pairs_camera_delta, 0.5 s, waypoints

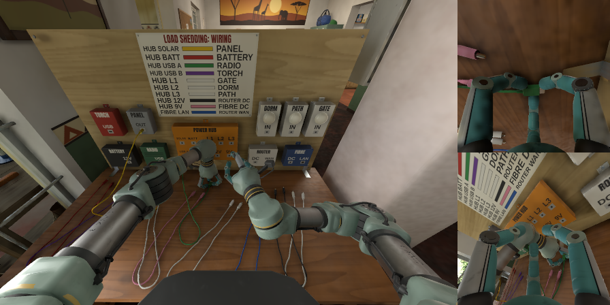R 21 27 555, -31 -56 77, 16 76 63, 32, tips 0 -24 147, 21 12 147, -21 12 147. L -99 166 803, 0 78 63, -29 -60 74, 23, tips 0 19 133, 18 -9 132, -17 -10 133. Base. Head 0 36. Camera 608, 0 -81 -59

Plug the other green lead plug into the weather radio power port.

R: position x=+0 y=+0 z=+1 grip=+1 thumb thumb_x=+0 thumb_y=-1 thumb_z=+0 index index_x=+1 index_y=+0 index_z=+0 middle middle_x=+0 middle_y=+0 middle_z=+0 | L: position x=+0 y=+2 z=+2 rotation rx=+0.0 ry=-0.1 rz=+0.0 grip=-19 thumb thumb_x=+0 thumb_y=-4 thumb_z=-3 index index_x=-9 index_y=+4 index_z=-5 middle middle_x=+8 middle_y=+5 middle_z=-5 | base forward=+0 left=+0 turn_left=+0.0
